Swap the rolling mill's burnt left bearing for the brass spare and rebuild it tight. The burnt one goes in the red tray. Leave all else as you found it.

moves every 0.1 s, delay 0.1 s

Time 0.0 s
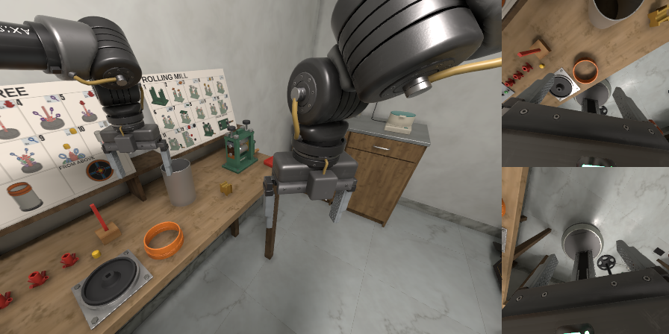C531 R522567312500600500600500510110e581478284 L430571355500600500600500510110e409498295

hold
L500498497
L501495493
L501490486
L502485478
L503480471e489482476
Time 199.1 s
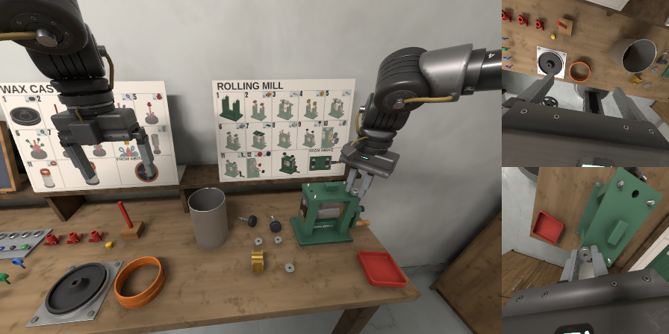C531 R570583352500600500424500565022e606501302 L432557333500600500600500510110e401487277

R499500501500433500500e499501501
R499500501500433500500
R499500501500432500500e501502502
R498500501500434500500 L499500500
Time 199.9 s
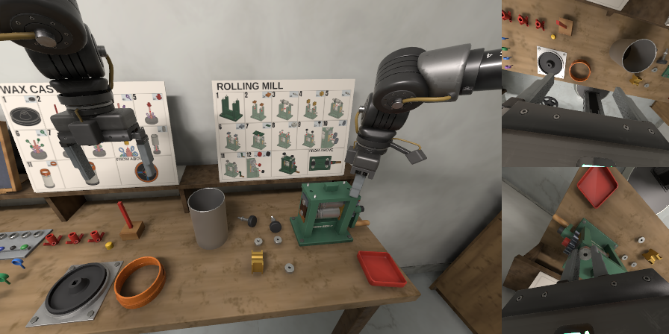C531 R570583352500600500453500412021e605501302 L432557333500600500600500510110e400487277

R498500501500433500500e501502501
R498500501500433500500
R498500501499433500500
R498500500499446500500
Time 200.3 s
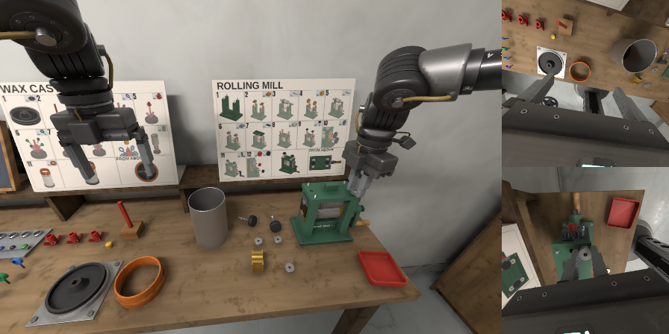C531 R570583352501600500540500408021e605501302 L432556333500600500600500510110e400486277

R499500500499470500500
hold
hold
L500500500
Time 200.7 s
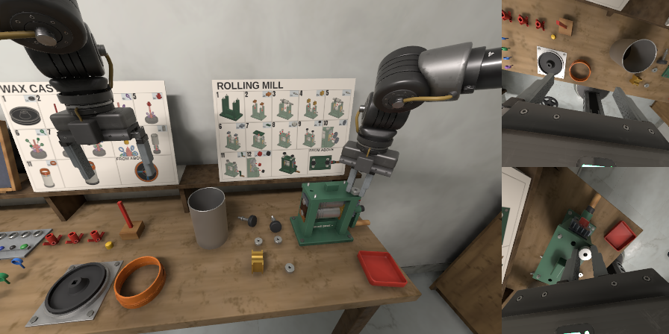C531 R570583352501600500579500439021e605500301 L432556333500600500600500510110e400486277

R499500500500501500513
hold
hold
hold
R500500500500504500500
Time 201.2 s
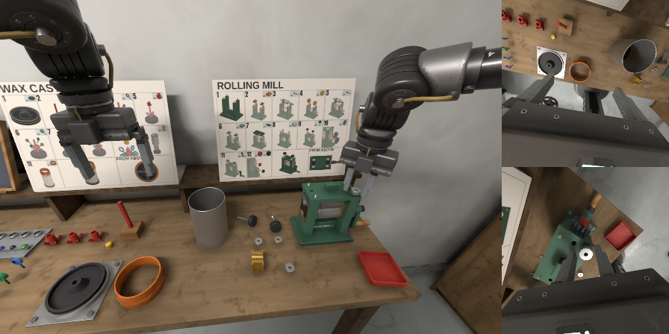C531 R570583352501600500579500438034e605500301 L432556333500600500600500510110e401486277

R500500500500525500500
R500500500500548501500
R500500500500563501500
R501500500500567500500e505506503
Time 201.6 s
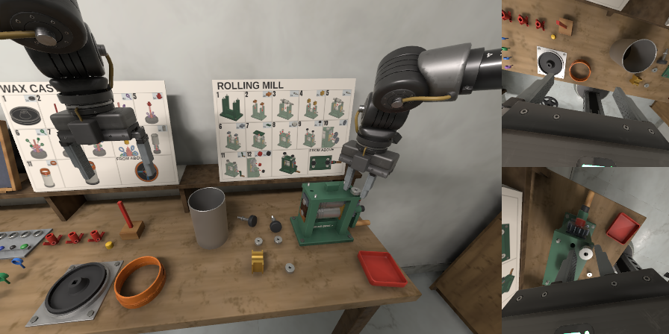C531 R569583352500600500557500418034e606501302 L432556333500600500600500510110e401486277

R500500500500567500500
R499499500500567500500 L500500500
R500500499500567500500e503506503
R501500500500567500500e499499499
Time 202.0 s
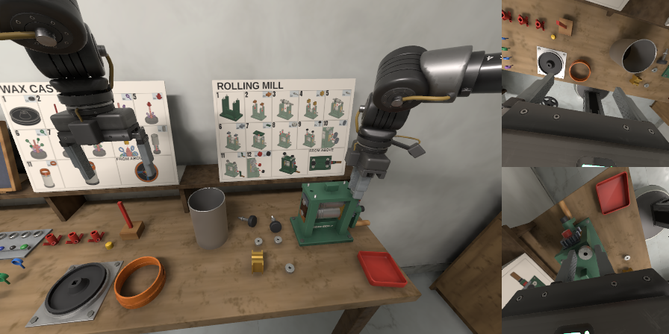C531 R569583352500600500471500404034e608504304 L432557333500600500600500510110e401487277

R500500500500567500500
R499499500500568500500e501502502
R500500499500567500500e500499500
R500500500500567499500
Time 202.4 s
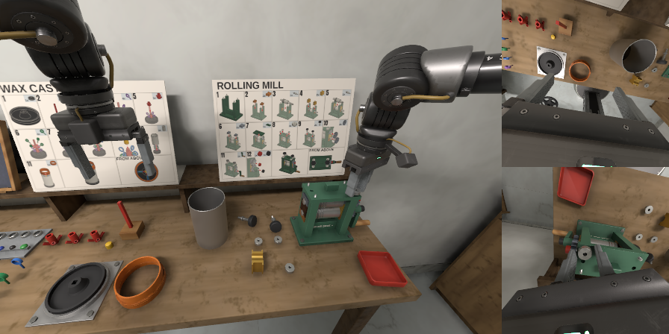C531 R570583352500600500407500463034e608505304 L432556333500600500600500510110e401486277

R500500500500567499500e500500500
R500499500500567500500e499498499
R500500500501568500500
R500500500500566500500e501502501
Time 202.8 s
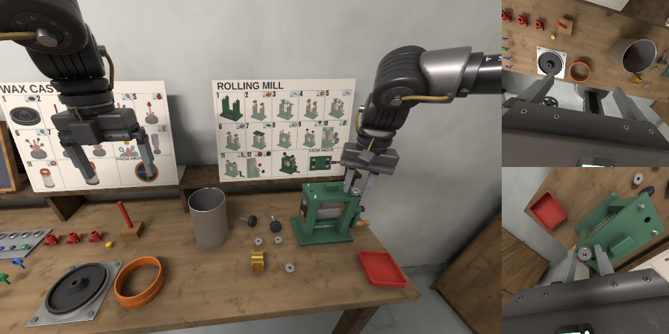C531 R570583352500600500413500550034e608504304 L432557333500600500600500510110e401487277

R500500500500567500500e499499499
R500500500500566500500
R499500499500567500500e500500500
R500500499500567500500e499498499
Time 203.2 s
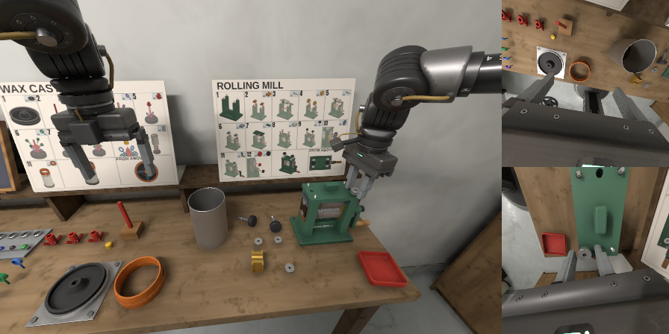C531 R569583352500600500485500599034e608504304 L432556333500600500600500510110e401486277

R500500500500567500500
R500499500500562500478e501502501
R500500500500542500500
R500500500500519500500
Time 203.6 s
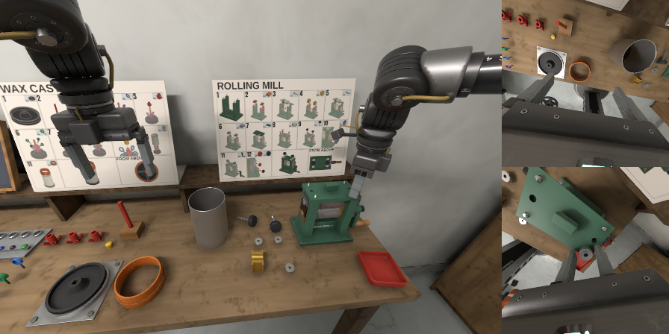C531 R570583352500600500567500574034e608505304 L432556333500600500600500510110e401486277

hold
hold
hold
R500500499500496500500
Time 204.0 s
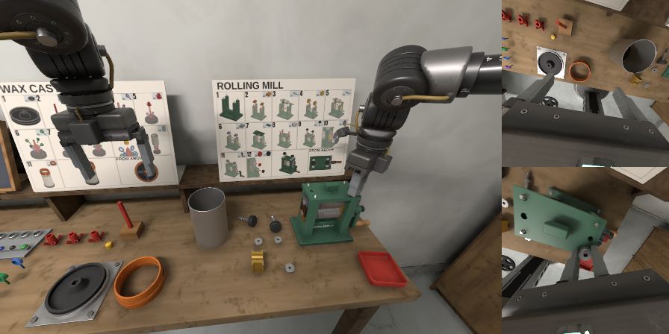C531 R570583352500600500578500562022e608505304 L432557333500600500600500510110e401486277

R500500499500475500500
R500500499500451500500
R500500499500437500500e495492496
R500500500499433500500
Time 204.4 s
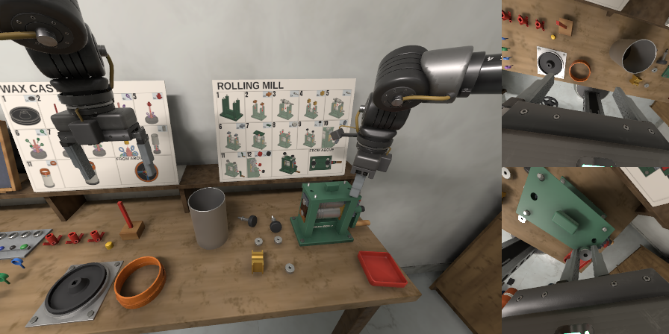C531 R570583352500600500546500589022e608505304 L432557333500600500600500510110e401486277

R500500500499433500500
R500500500500433500500e495491496
R500500500500433500500e498495498
R500500501500433500500
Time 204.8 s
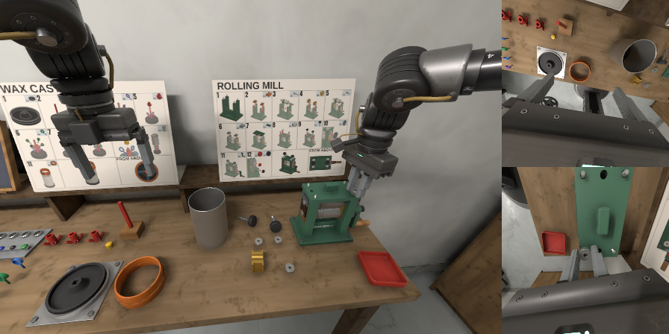C531 R569583352500600500450500586022e606501302 L432557333500600500600500510110e401487277

R500500501500433500500
R500500501500432500500e500502501 L499500500
R499500502500433500500
R499500502500433500500
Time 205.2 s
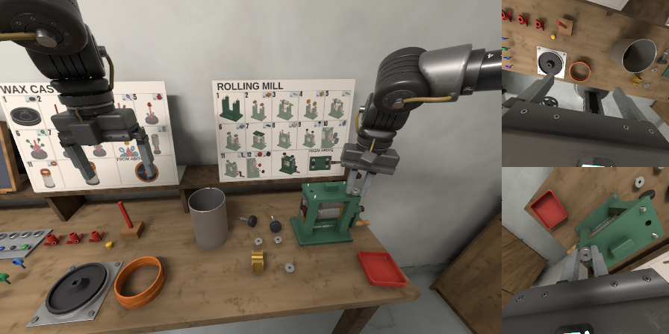C531 R570583352500600500403500526022e606501302 L432557333500600500600500510110e400486277

R499500502500432500500e500500501
R498500501500433500500
R499500501500433500500e502503501
R499500501500433500500
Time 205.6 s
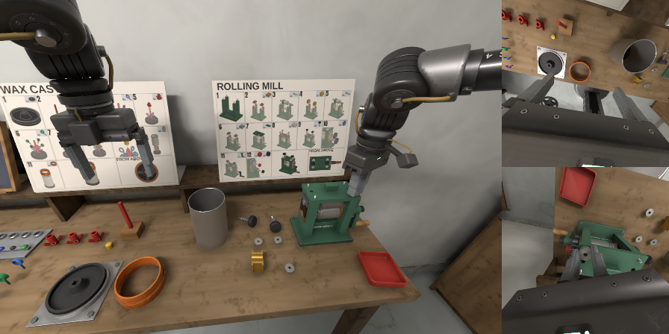C531 R570583352501600500420500440021e605501302 L432557333500600500600500510110e400487277

R498500501500433501500
R498500501500432501500e502502501
R498500501500433501500
R498500501500433501500
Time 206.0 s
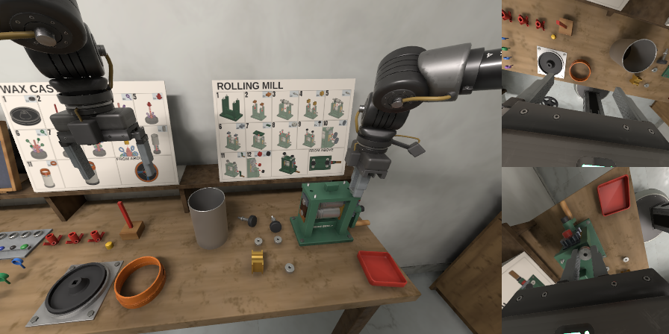C531 R570583352501600500497500400021e605501302 L432556333500600500600500510110e400487277

R498500501500433500500e499499499
R499499501500437500500
R499500501500458500500
R499500500 L501500501
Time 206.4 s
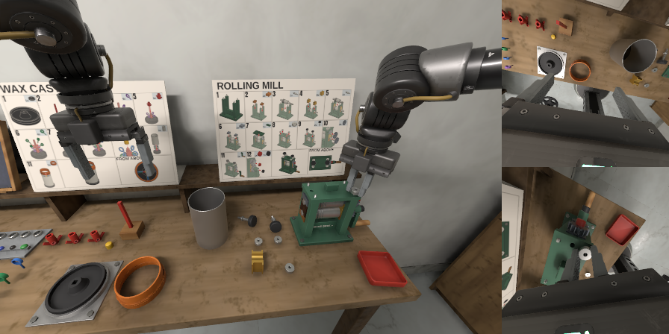C531 R570583352500600500577500436021e605500301 L432556333500600500600500510110e400486277

R499500500500496500500
hold
hold
R499500500500500500513
hold
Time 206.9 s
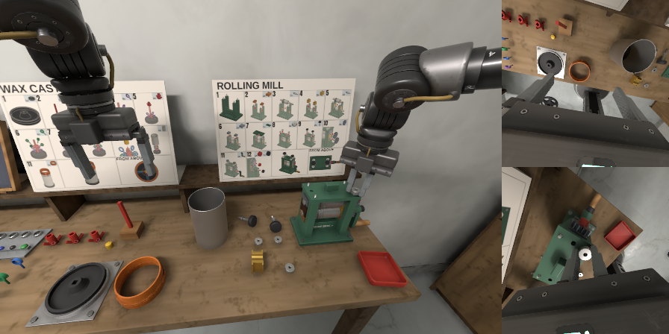C531 R570583352500600500579500439021e605500301 L432556333500600500600500510110e401486277

hold
hold
hold
hold
R500499500500514500500
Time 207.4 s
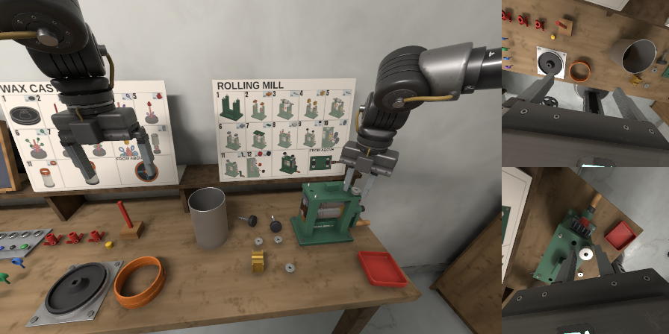C531 R570583352500600500579500439034e605500301 L433556333500600500600500510110e401486277

R500499500500538500500
R500500500500558500500
R500500500500565500500
R500500500500566500500
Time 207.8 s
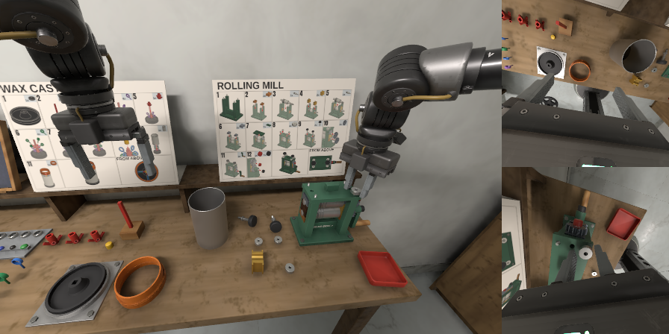C531 R570583352500600500547500412034e606502302 L432556333500600500600500510110e401486277

R500500500500566500500
R500500500500567500500e502501500
R500500500501567500500e500498498
R500500500501567500500
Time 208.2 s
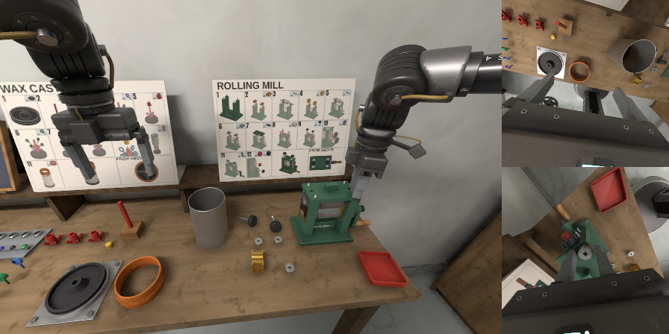C531 R570583352500600500461500408034e608505304 L432556333500600500600500510110e401486277

R500500499500567500500e500499499 L499500499
R500500500500568500500
R500499500500567500500e500500501
R500500500500567500500e500499500
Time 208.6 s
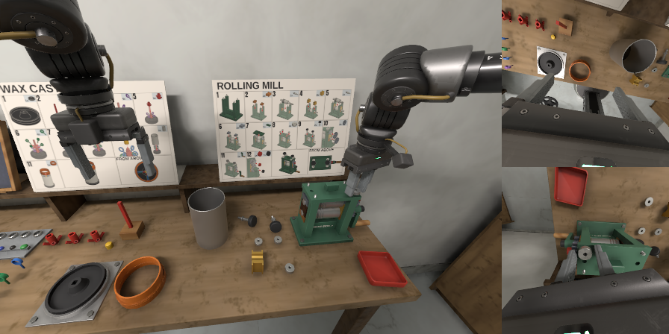C531 R569583352500600500404500473034e607504303 L432556333500600500600500510110e400486277

R500500500500566500500
R500500500500567500500e500501501
R500500500500567500500e499498498
R500500500500567499500
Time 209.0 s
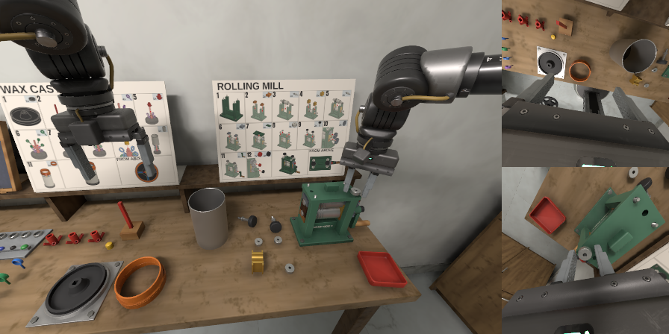C531 R570583352500600500419500559034e608505304 L432557333500600500600500510110e400487277

R500499499500567499500e500501500
R500500499500567500500e500498499
R500500500501567500500
R500500500500566500500e501502501
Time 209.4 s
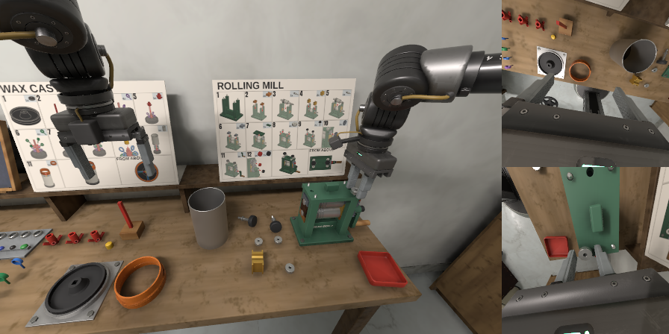C531 R570583352500600500497500600034e608504303 L432557333500600500600500510110e401486277

R500500500500567500500e499500499
R500500500500554500478
R499499500500530500500
hold
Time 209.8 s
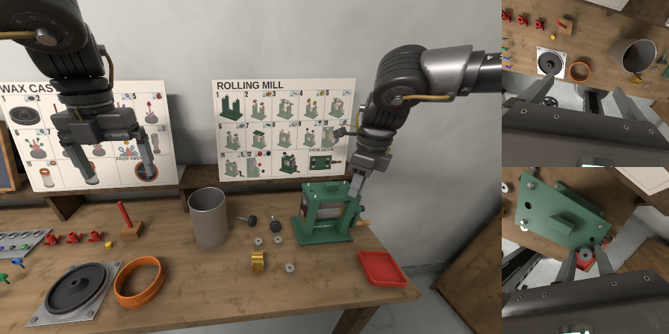C531 R570583352500600500573500569034e607504303 L432556333500600500600500510110e401486277

hold
hold
hold
R500500500500486500500e499496498
